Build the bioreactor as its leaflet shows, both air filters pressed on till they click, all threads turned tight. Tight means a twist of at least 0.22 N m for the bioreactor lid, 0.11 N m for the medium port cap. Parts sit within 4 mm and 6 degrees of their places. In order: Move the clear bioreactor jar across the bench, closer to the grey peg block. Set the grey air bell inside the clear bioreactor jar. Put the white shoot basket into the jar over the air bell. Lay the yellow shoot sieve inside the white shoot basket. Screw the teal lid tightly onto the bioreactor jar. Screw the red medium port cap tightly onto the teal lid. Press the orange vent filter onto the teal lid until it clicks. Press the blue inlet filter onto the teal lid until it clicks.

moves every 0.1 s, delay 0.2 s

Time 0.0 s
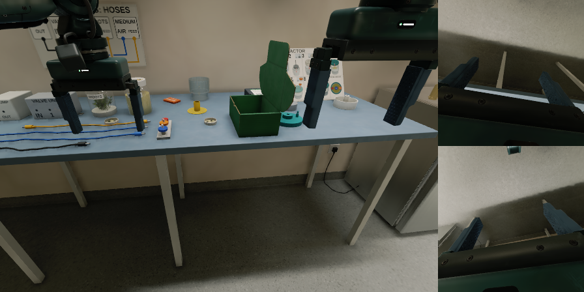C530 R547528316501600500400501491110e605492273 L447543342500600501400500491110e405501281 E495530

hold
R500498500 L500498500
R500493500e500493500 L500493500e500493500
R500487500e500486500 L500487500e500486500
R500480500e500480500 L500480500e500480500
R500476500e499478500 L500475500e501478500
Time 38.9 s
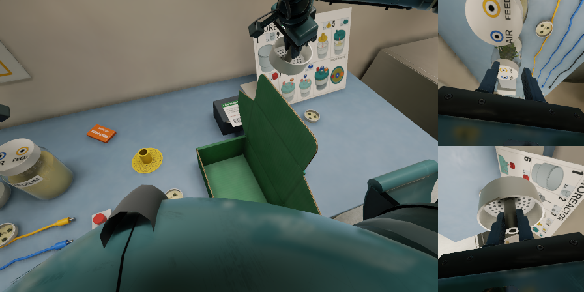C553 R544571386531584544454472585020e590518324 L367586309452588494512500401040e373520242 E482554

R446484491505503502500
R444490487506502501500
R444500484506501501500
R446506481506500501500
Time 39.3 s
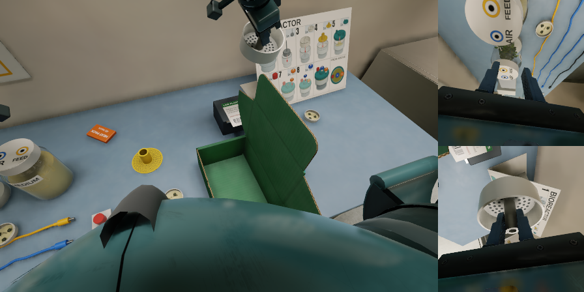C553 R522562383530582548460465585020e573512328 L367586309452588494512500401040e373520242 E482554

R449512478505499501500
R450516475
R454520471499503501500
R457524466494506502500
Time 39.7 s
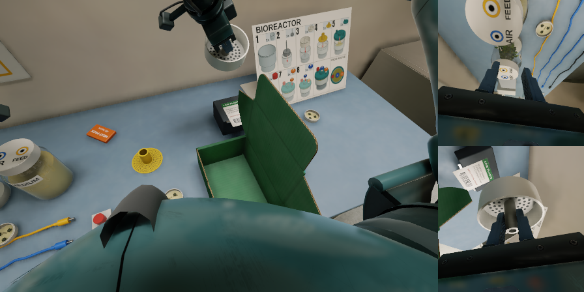C553 R500565374530578555461458582020e555513331 L368586309452588494512500401040e373520242 E482554

R463527462490510502500
R467529457487512502500e460515497
R470527454485514501500e462512494
R471524452485514501500e463508491
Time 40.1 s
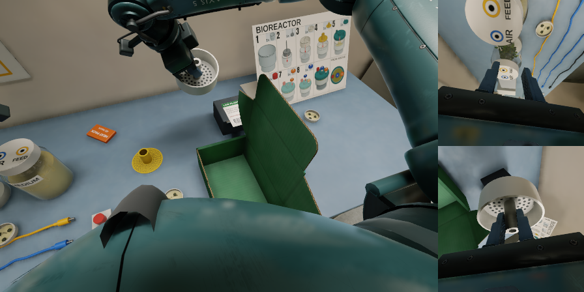C553 R483576359533584543471466589020e537519331 L367586309452588494512500401040e373520242 E482554

R472521449487514501500e464506489
R473518448489513500500
R474514447489512499500e468509487
R475512448490511498500e467505484
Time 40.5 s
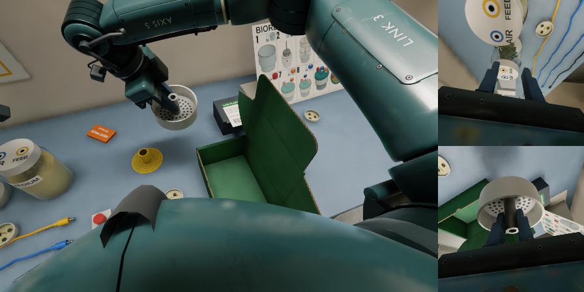C553 R471586338539590518490484598020e522523326 L368586309452588494512500401040e373520242 E482554

R478510453492510498500
R482508462494508499500
R490504479496505500500
R496501493
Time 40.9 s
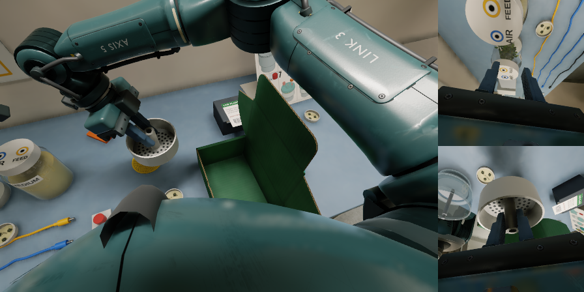C553 R462591318543590500505498600020e511526321 L368586309452588495512500401040e373520242 E482554

hold
R500500500
R501500498
R503500488
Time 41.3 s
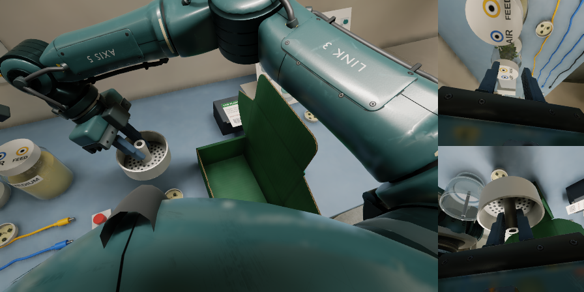C553 R460591314543590497508500600020e510527320 L367586309452588494512500401040e373520242 E482554

R505500476
R508500463500500499500
R510500455
R511500451
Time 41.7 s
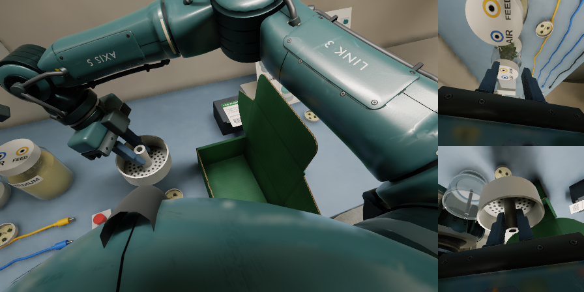C553 R461591307543590497508500600020e511526320 L367586309452588494512500401040e373520242 E482554

R511499452
R510500455
R509501460
R505506475
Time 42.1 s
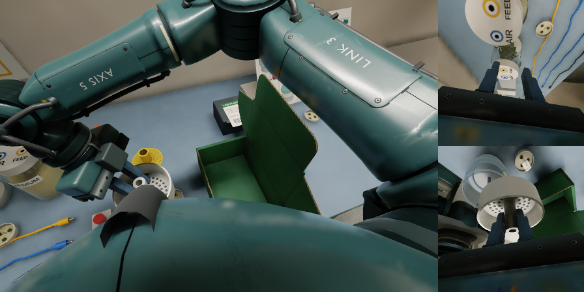C553 R466591287543590497507499600020e509525319 L367586309452588494512500401040e373520242 E482554

R502512489
R500516498
R500516500
R500518500
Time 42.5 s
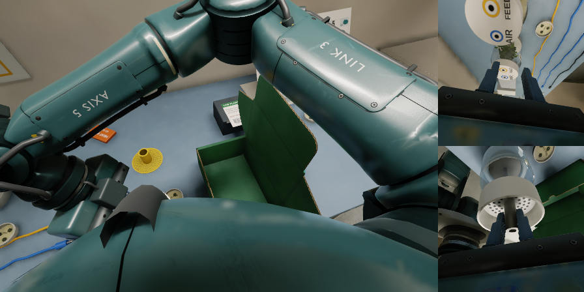C553 R468595278544590497508500600020e507527318 L367586309452588494512500401040e373520242 E482554

R500521500
R500523501
R500525501
R500529500
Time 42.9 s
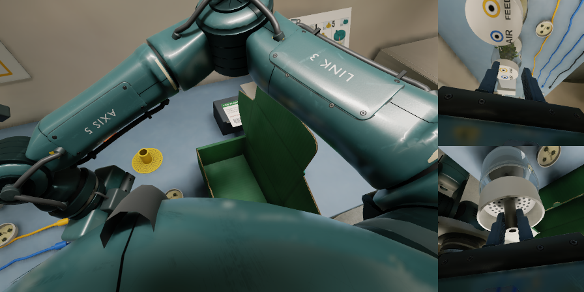C553 R468603278544590497508500600020e506532317 L367586309452588495512500401040e373520242 E482554

R501532500
R500531500
R500525500e500519499
R500518500e500517499
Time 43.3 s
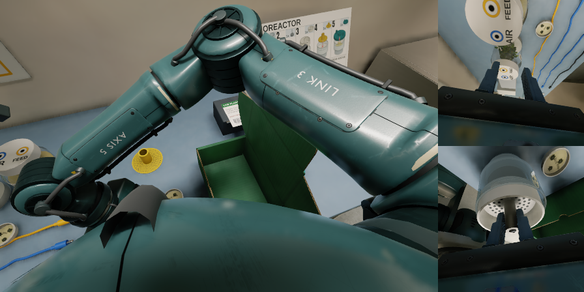C553 R468615278544590497508500600020e504539316 L367586309452588495512500401040e373520242 E482554

R500512500e502515500
R500506500
hold
hold
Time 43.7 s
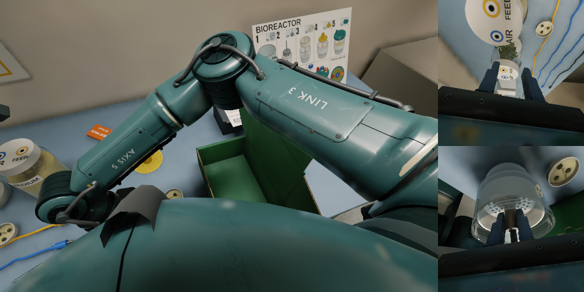C553 R468622278544590496508500600020e505545316 L367586309452588495512500401040e373520242 E482554

hold
R500502500501500501524
hold
hold
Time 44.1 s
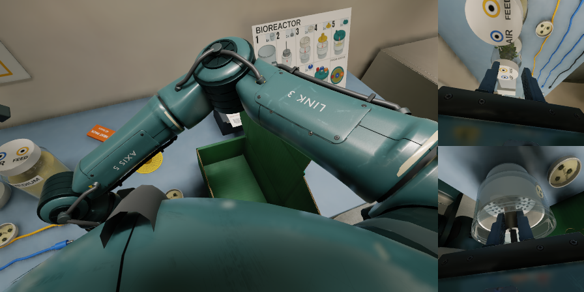C553 R468622278544590496508500600026e505545316 L367586309452588494512500401040e373520242 E482554

R500499500500500500500
hold
hold
R500493500 L506502503500500499519
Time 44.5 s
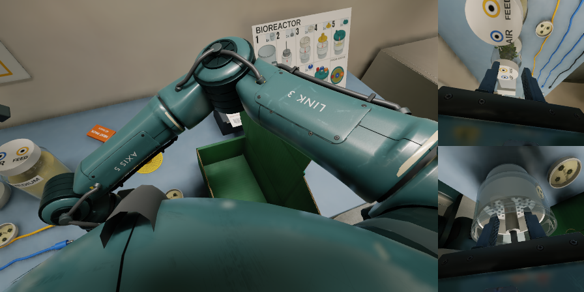C553 R468622278543590497508500600044e505545316 L367586309452588494512500401040e373520242 E482554

R500480500 L517507507500500498500
R500467500 L530511513500500496500
R500459500 L541513517501500494500
R501456501 L547514519501500492500
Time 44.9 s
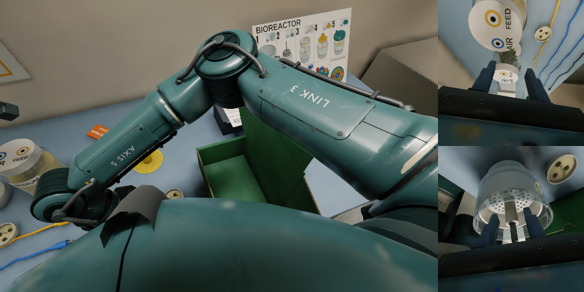C553 R468615278543590497508500600044e505541317 L374588312455589494512500401059e374520246 E482554

R503455502 L550514520501500491500
R511459506 L549515520501500491500e515503529
R523464512 L549515520501500491500
R532468517 L548515520501500492500
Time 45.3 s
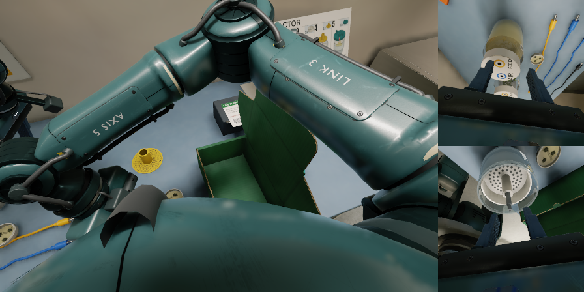C553 R470597280543590497508500600044e509530320 L394594320466594496512500401059e380522259 E482554

R538468520 L548517520501500493500
R539468522e543469514 L546520519501500495500
R540467521e545467510 L544522518
R540467521e547470507 L543524518
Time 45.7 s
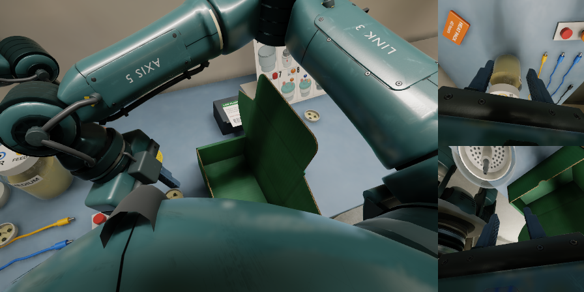C553 R485583288543590497507500600044e525520327 L413601328475597497512500401059e387525271 E482554

R540468521499500499500e548468501 L542526518
R539468522e549467496 L540528517
R539467522e552467491 L539531516
R539467521e551468486 L534529514
